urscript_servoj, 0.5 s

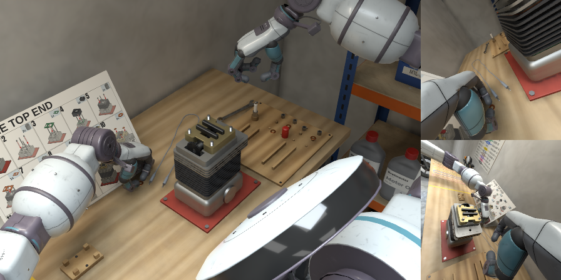R joints 16 102 38 99 124 -74 -33, 642 -486 1099, 1 0 -100, 65 76 0, 13, tips 24 34 133, 26 82 135, 9 54 92. L joints 117 14 -83 79 88 -56 -12, 806 -201 820, 1 0 -100, -29 96 0, 3, tips 24 -40 134, 27 -71 136, 9 -55 84. Torso joints 285. Base. Camera -30 322 1786, 55 -53 -65, -70 -71 -1
servoj([0.2820, 1.7766, 0.6615, 1.7279, 2.1580, -1.2832, -0.5752]) # right
rq_move(226) # right
set_thumb([0.024, 0.034, 0.133]) # right
set_index([0.026, 0.082, 0.135]) # right
set_middle([0.009, 0.054, 0.092]) # right
servoj([2.0497, 0.2506, -1.4573, 1.3763, 1.5313, -0.9824, -0.2024]) # left
rq_move(249) # left
set_thumb([0.024, -0.040, 0.134]) # left
set_index([0.027, -0.071, 0.136]) # left
set_middle([0.009, -0.055, 0.084]) # left
set_torso([0.285])
set_base([0.000, 0.000, 0.0000])

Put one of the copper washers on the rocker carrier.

servoj([0.2831, 1.7760, 0.6617, 1.7286, 2.1575, -1.2839, -0.5744]) # right
set_thumb([0.024, 0.034, 0.134]) # right
set_index([0.025, 0.082, 0.135]) # right
servoj([2.0587, 0.2515, -1.4503, 1.3814, 1.5342, -0.9937, -0.1969]) # left
rq_move(255) # left
set_thumb([0.025, -0.045, 0.132]) # left
set_index([0.028, -0.067, 0.134]) # left
set_middle([0.009, -0.055, 0.082]) # left
